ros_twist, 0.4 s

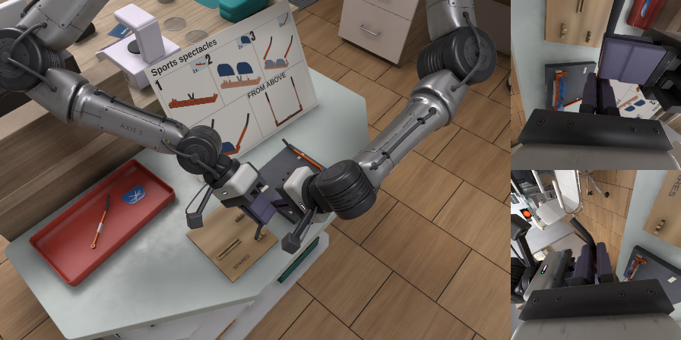R 438 -203 155, 57 51 -64, -49 -41 -77, 8. L 417 -161 153, -51 -43 -74, -58 -47 67, 5. Base. Camera 801 -312 807, -58 15 -80, 28 96 -2

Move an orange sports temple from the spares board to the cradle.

right_twist: {linear: {x: 0.000, y: 0.000, z: 0.000}, angular: {x: 0.00, y: -0.01, z: 0.00}}
right_gripper: {position: 0.025}
left_twist: {linear: {x: 0.000, y: 0.000, z: 0.000}, angular: {x: 0.00, y: 0.00, z: 0.00}}
left_gripper: {position: 0.000}
cmd_vel: {linear: {x: 0.000, y: 0.000}, angular: {z: 0.000}}
